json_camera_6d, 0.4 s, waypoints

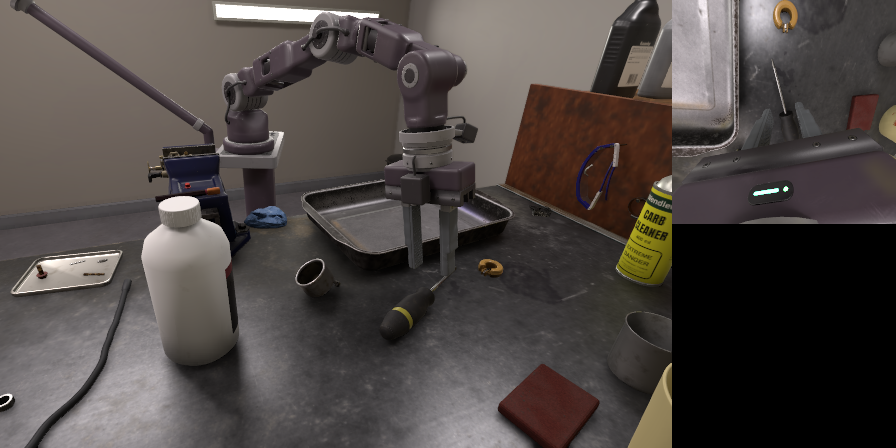R 139 55 541, 12 94 33, 74 14 -66, 39. Camera 1256, 3 -89 -46
{"arm": {"position": [0.139, 0.055, 0.541], "rotation": [0.659, -0.322, 0.680, 0.743, 0.137, -0.655], "gripper": 0.039}}

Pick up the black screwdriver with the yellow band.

{"arm": {"position": [0.144, 0.095, 0.555], "rotation": [0.659, -0.324, 0.678, 0.741, 0.129, -0.659], "gripper": 0.016}}
